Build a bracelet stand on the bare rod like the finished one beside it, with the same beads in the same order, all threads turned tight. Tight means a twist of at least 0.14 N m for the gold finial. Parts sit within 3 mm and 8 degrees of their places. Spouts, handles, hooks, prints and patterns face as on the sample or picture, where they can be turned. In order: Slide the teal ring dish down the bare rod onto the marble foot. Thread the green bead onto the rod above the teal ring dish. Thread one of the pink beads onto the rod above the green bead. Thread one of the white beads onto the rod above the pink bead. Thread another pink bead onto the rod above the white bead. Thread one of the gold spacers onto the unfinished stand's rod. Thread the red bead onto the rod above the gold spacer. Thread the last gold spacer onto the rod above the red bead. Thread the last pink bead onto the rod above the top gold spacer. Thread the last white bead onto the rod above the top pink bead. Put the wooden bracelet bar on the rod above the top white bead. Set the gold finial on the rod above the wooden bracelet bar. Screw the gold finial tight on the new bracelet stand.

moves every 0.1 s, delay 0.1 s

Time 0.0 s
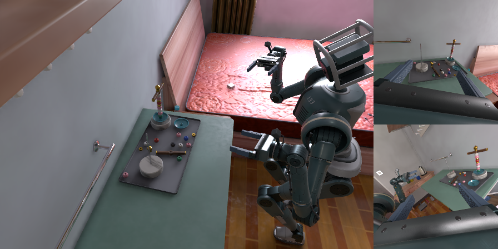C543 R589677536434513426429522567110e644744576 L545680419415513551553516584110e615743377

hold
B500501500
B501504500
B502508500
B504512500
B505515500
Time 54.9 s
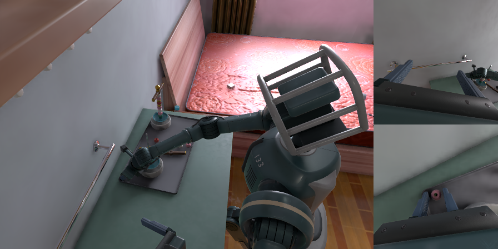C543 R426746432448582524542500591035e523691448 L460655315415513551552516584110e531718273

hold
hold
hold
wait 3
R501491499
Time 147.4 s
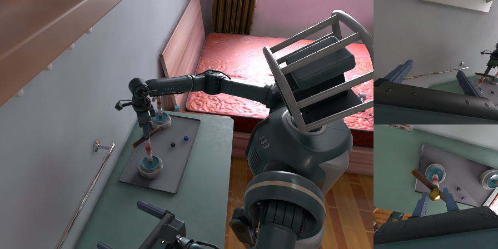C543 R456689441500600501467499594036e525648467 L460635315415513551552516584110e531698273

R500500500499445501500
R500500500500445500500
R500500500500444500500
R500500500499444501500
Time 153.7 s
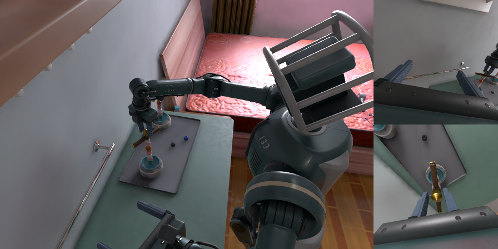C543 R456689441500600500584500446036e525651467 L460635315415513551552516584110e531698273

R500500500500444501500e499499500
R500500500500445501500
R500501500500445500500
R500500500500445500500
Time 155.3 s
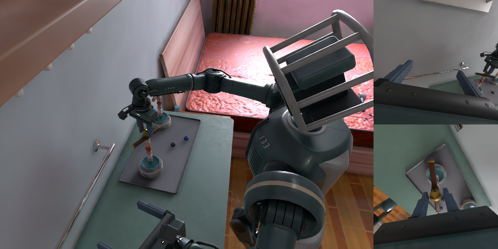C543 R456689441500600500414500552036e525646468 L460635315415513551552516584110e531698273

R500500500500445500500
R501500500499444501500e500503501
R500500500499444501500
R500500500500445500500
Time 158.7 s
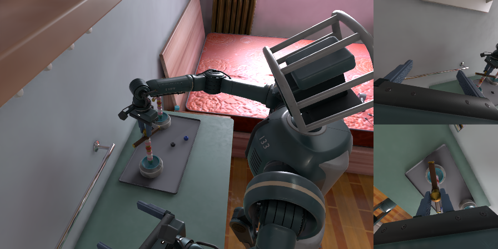C543 R456689441499600501426499567023e525648468 L460635315415513551552516584110e531698273

R500500500500556499500
R500500501499555499500
R500500500499555499500
R500500500499555499500
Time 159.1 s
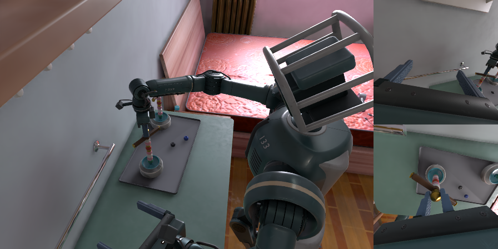C543 R456689441500600501496499600023e525648468 L460635315415513551552516584110e531698273

R500500500500556500500
R500500500500556500500
R500500500500556500500
R500500501500555500500
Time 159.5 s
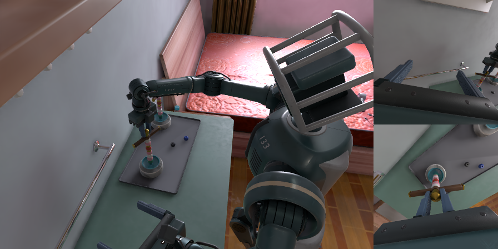C543 R456690441500600501569499572023e525649467 L460635315415513551552516584110e531698273

R500500501500555500500
R499500501500555500500
R499500501500556500500
R499500501500556500500
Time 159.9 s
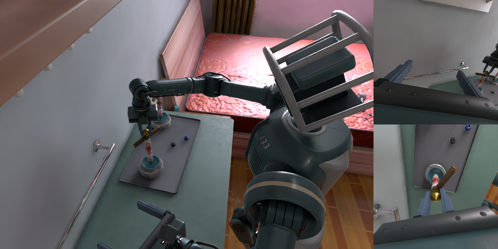C543 R456690441500600500600500502023e525650467 L460635315415513551552516584110e531698273

R500500501500555500500
R500500500500552500500
R499500500500534500500
R499500501
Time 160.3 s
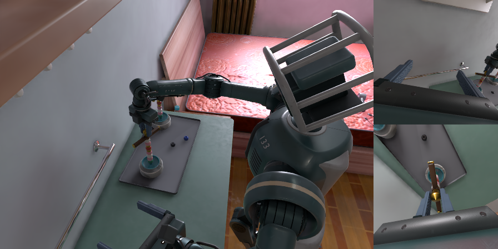C543 R456690441500600500574500433023e525652467 L460635315415513551552516584110e531698273

hold
R500500501500500500500
hold
hold
R499500501500500500513
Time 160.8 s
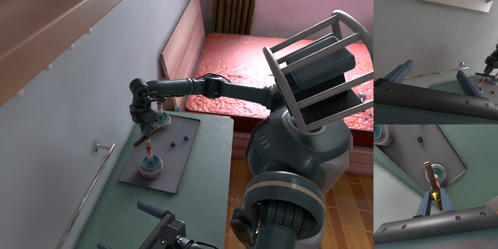C543 R456690441500600500571500430023e525652467 L460635315415513551552516584110e531698273

hold
hold
hold
R500500499500496500500
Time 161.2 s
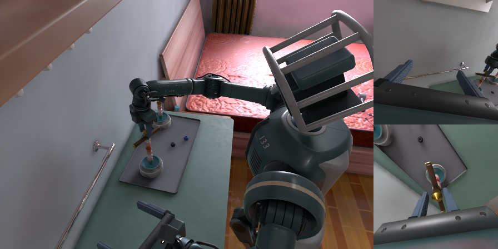C543 R456690441500600500571500429036e525652467 L460635315415513551552516584110e531698273

R500500499500477500500
R500500500500457500500
R500500500500447500500
R501500500500445500500
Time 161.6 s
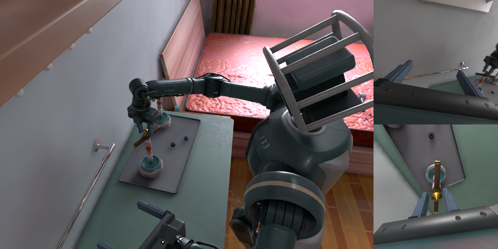C543 R456690441500600500593500463036e525651467 L460635315415513551552516584110e531698273

R500500500500444500500
R500500500499444501500
R500500499499445501500
R500500500500445501500
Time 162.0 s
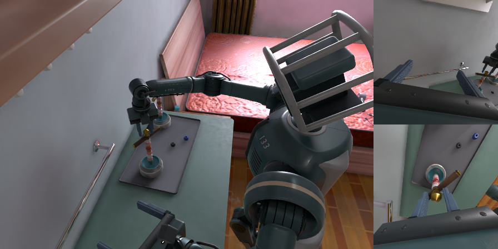C543 R456690441500600500591500541036e525650467 L460635315415513551552516584110e531698273

R500500500500444500500e500500499
R500500500500444500500
R500501499500444500500
R500500500500445501500
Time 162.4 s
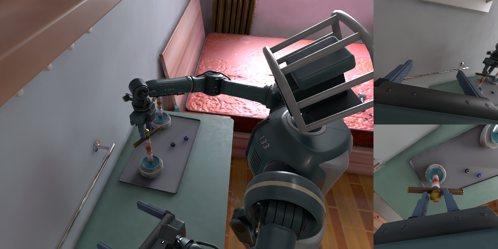C543 R456690441500600500535500594036e525649467 L460635315415513551552516584110e531698273

R500500500499445501500
R500500500499444500500
R500500500500444500500
R500499500500445501500
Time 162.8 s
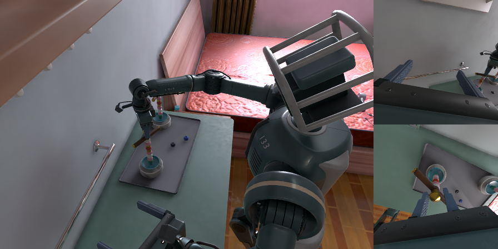C543 R456690441500600500457500590036e525648468 L460635315415513551552516584110e531698273

R500500500499445501500
R500500500499444500500
R500500500500444500500
R500500500500445501500
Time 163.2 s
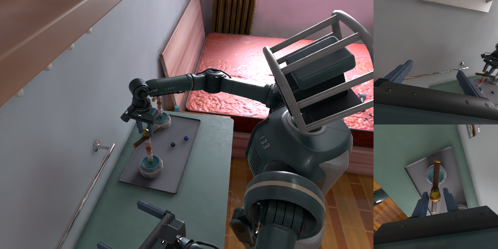C543 R456690441500600500406500533036e525646468 L460635315415513551552516584110e531698273

R500500500500445501500
R500500500500444500500
R500500500499444500500
R500500500499444500500
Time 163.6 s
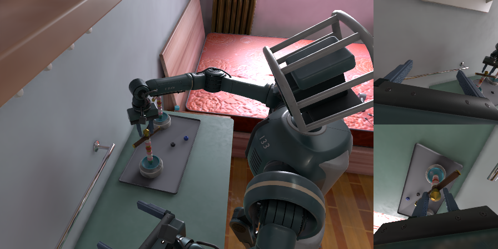C543 R456690441500600500410500456036e525645468 L460635315415513551552516584110e531698273

R500500500500445501500
R500500500500445501500
R500500500500445500500
R500500500500448500500
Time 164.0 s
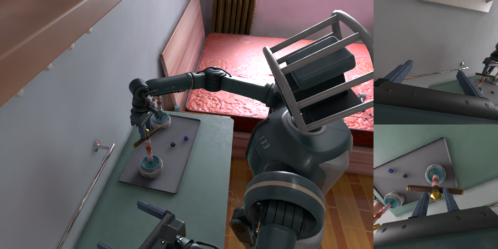C543 R456690441500600500469500405036e525645468 L460635315415513551552516584110e531698273

R501500500500466500500
hold
R500500500500498500500
R500500500500500500464
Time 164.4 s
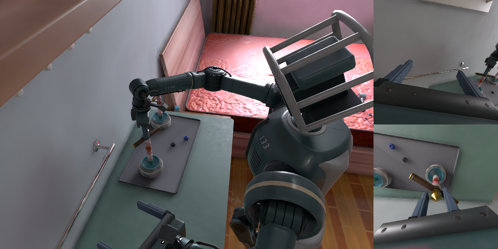C543 R456690441500600500508500400036e525644469 L460635315415513551552516584110e531698273

hold
R500500500
hold
hold
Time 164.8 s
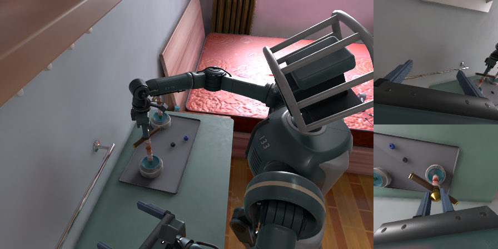C543 R456690441500600500508500400023e525644468 L460635315415513551552516584110e531698273

hold
R500500501500523500500
R500500501500546500500e500506500
R500501501500557499500
R500501501500557499500
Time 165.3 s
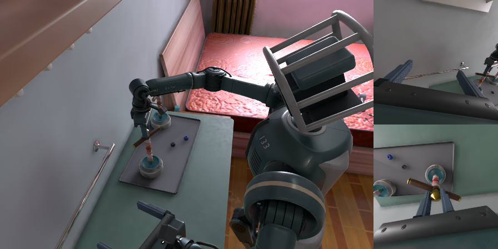C543 R456690441500600500477500403023e525645469 L460635315415513551552516584110e531698273

R500500501500558499500
R500500501501558499500
R500500501501558499500
R500501501501558499500
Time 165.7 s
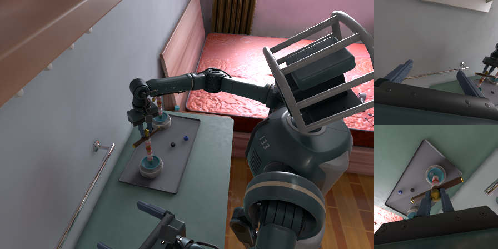C543 R456690441500600500413500450023e525646468 L460635315415513551552516584110e531698273

R500501501501558499500
R500501501501557498500
R500501501500557498500
R500501500500558498500
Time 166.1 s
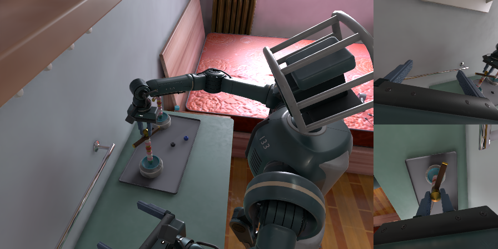C543 R456690441499600500405499530023e525647468 L460635315415513551552516584110e531698273

R501501500500558499500
R500501500500556499500
R500500501499547499500
R500500501499537499500
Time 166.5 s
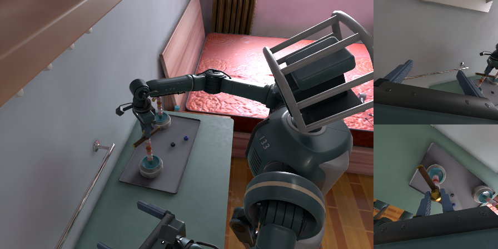C543 R456690441499600501457499590023e525647468 L460635315415513551552516584110e531698273

R500500500499532499500
R500500500500531499500
R500500500500531500500
R500500500499531500500
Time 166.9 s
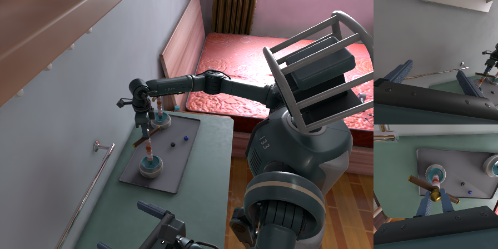C543 R456690441500600501506499600023e525648468 L460635315415513551552516584110e531698273

R500500500499531500500
R500500500500531500500
R500500500500531500500
R499500501499531500500e501505500
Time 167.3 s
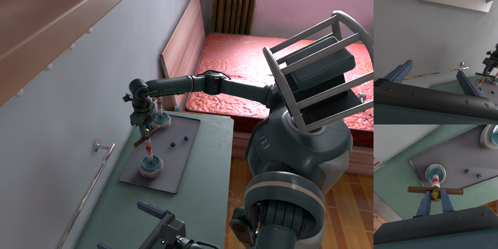C543 R456690441500600501548499588023e525648468 L460635315415513551552516584110e531698273

R499500501499531500500
R500500500500531500500
R500500500500531500500
R500500501500531500500
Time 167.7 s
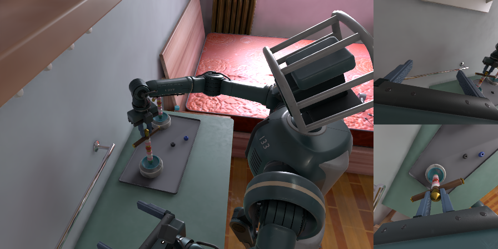C543 R456690441500600500581500558023e525650467 L460635315415513551552516584110e531698273

R499500501500531500500
R500500501500531500500
R500500501500531500500
R500500501500530500500
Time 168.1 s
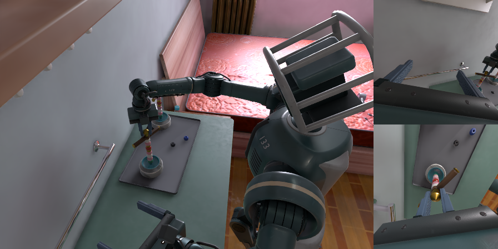C543 R456690441500600500599500517023e525650467 L460635315415513551552516584110e531698273

R499500501500523500500
R500500500500515500500
R500500500500511500500
R500500501500510500500
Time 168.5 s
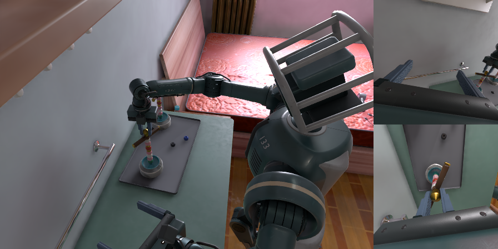C543 R456690441500600500599500483023e525651467 L460635315415513551552516584110e531698273

R499500501500510499500
R499500501500511499500
R500500501500518500500
R500500501500526500500
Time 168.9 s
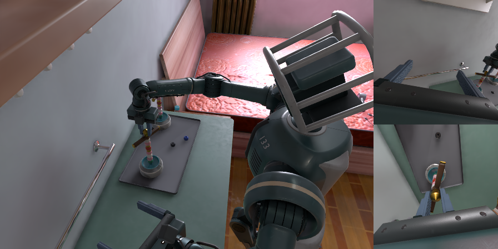C543 R456690441500600500595500469023e525651467 L460635315415513551552516584110e531698273

R500500500500530499500
R500500500500529499500
R500500500500519499500
hold
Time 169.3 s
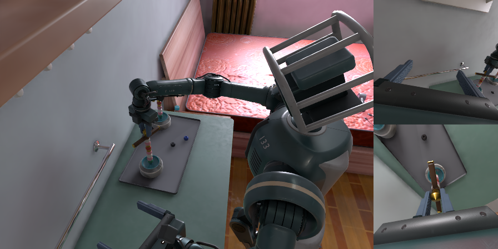C543 R456690441500600500576500435023e525652467 L460635315415513551552516584110e531698273

hold
R500500501500500500500
hold
hold
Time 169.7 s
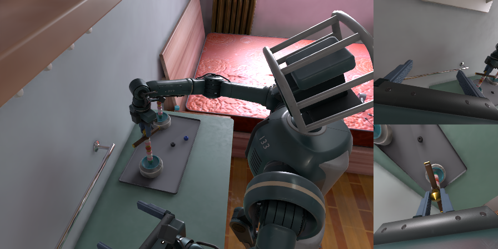C543 R456690441500600500571500430023e525652467 L460635315415513551552516584110e531698273

R500500500500500500513
hold
hold
hold
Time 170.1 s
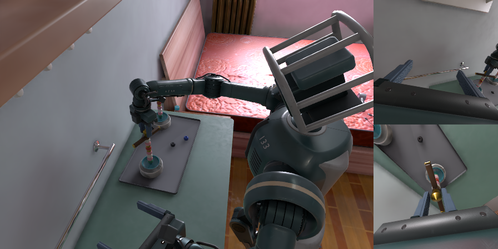C543 R456690441500600500571500430035e525652467 L460635315415513551552516584110e531698273

R500499500500496499500
R500500500500477500500
R500500500500456500500
R500500500500446500500
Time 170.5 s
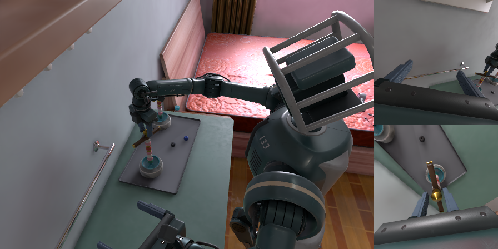C543 R456690441500600500579500439036e525651467 L460635315415513551552516584110e531698273

R500500499500444501500
R500500499499443501500
R500500500500443500500
R500500500500443500500e500500499
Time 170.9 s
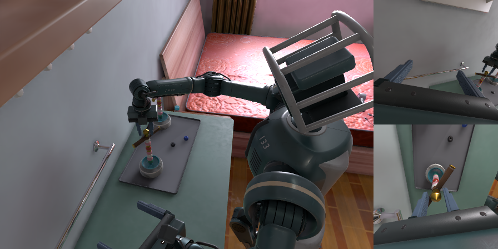C543 R456690441500600500599500514036e525650467 L460635315415513551552516584110e531698273

R500501499500443501500
R500501500499443501500
R500500501500443501500
R500500500500443500500
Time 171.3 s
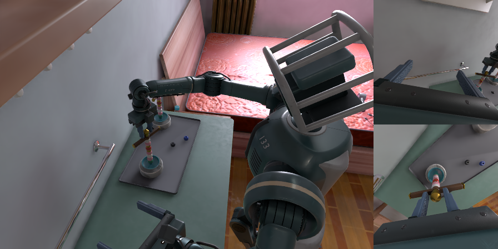C543 R456690441500600500558500582036e525649467 L460635315415513551552516584110e531698273

R500500500500443500500
R500500500499443500500
R500499500499443501500
R500499500500443501500
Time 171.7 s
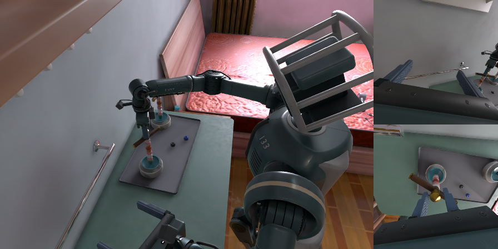C543 R456690441500600500480500598036e525648468 L460635315415513551552516584110e531698273

R500500500500447501500
R500501500500465500500
hold
hold
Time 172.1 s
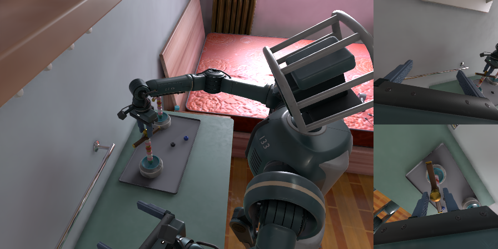C543 R456690441500600500422500562036e525647468 L460635315415513551552516584110e531698273

R500500500500500500464
hold
hold
R500500500
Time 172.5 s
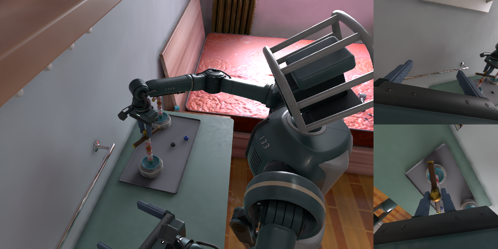C543 R456690441500600500420500561024e525647468 L460635315415513551552516584110e531698273

hold
hold
R500500500500512500500
R499500500500524500500
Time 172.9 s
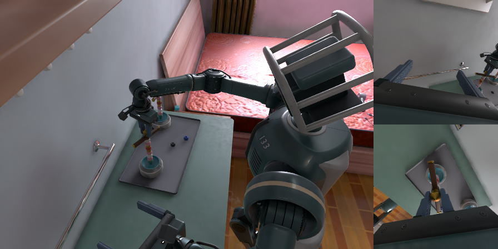C543 R456690441500600500421500562023e525647468 L460635315415513551552516584110e531698273

R499500500500530500500
R500500500500531500500
R500500500500531500500
R499500501500530499500
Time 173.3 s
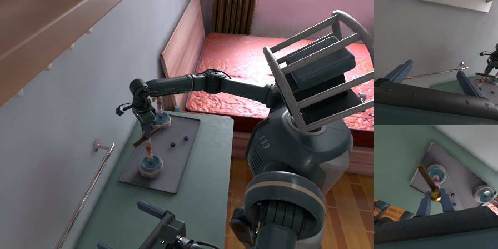C543 R456690441500600500454500589023e525647468 L460635315415513551552516584110e531698273

R499500501500530499500
R500500500500530500500
R500500500500530500500
R500500501500529500500
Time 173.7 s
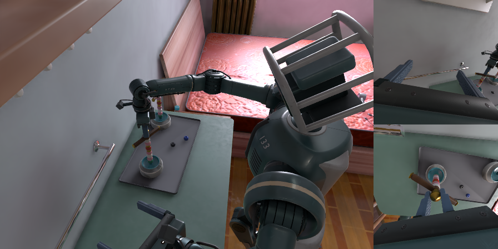C543 R456690441500600500495500600023e525648468 L460635315415513551552516584110e531698273

R499500501500523499500
R499500501500515499500e499504497
R500500500500499500500e500500500
hold
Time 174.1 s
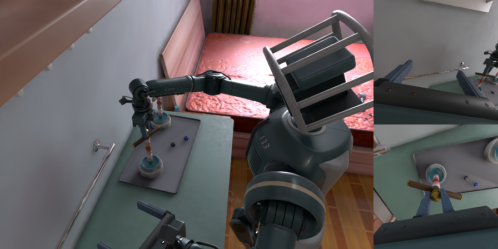C543 R456690441500600500523500597023e525648468 L460635315415513551552516584110e531698273

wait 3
R500499501
R500498501500499500500
R500498501500495500500
R500498500500490500500
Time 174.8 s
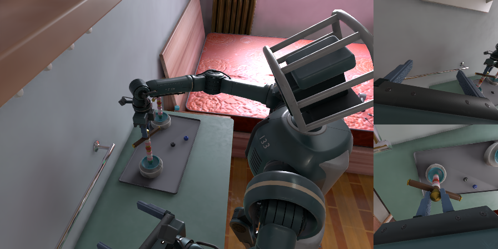C543 R456690441500600500517500598023e525648468 L460635315415513551552516584110e531698273

R500498500500485500500
R500498499500481500500
R500498499500479500500
R500498499500480501500
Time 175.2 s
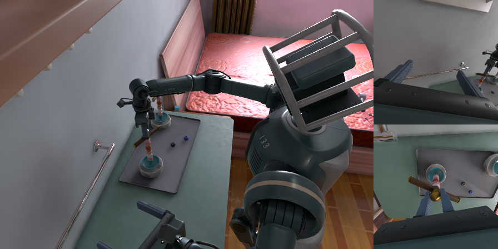C543 R456690441500600500498500600023e525647468 L460635315415513551552516584110e531698273

R500498499500483501500
R500498499499487500500
R500498499500493500500
R500498499500497500500
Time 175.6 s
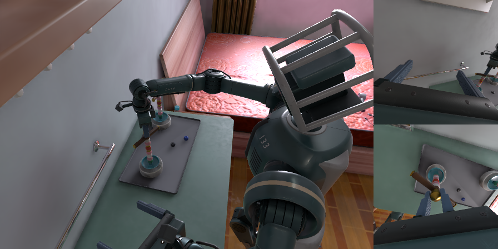C543 R456690441500600500473500596023e525647468 L460635315415513551552516584110e531698273

hold
hold
R500500499
R500502499500502500500
R500502499500508500500
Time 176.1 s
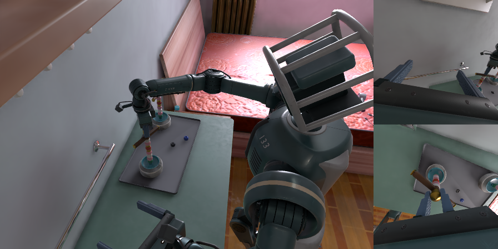C543 R456690441500600500471500596023e525647468 L460635315415513551552516584110e531698273

R500502500500516500500
R500502500500527500500
R500502500500536500500
R500502500500539500500
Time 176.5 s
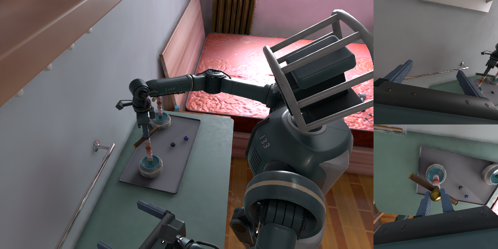C543 R456690441500600500492500600023e525647468 L460635315415513551552516584110e531698273

R500502500500538499500
R500502500500532499500
R500502500500524500500
R500502500500514500500
